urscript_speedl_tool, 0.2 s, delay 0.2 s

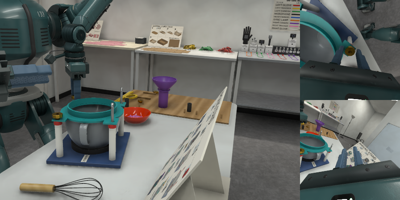R -217 132 579, 79 1 61, 44 -71 -55, 20. L -246 284 947, 0 100 1, -43 -1 90, 38. Base. Camera 439, 1 29 96, 100 -4 0

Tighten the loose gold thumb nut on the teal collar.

speedl(in_tool([0.000, 0.000, 0.000, 0.00, 0.00, 0.00]), a=5) # right
rq_move(209) # right
speedl(in_tool([0.001, -0.006, 0.000, 0.01, 0.02, 2.20]), a=5) # left
rq_move(255) # left
set_base([0.000, 0.000, 0.00])
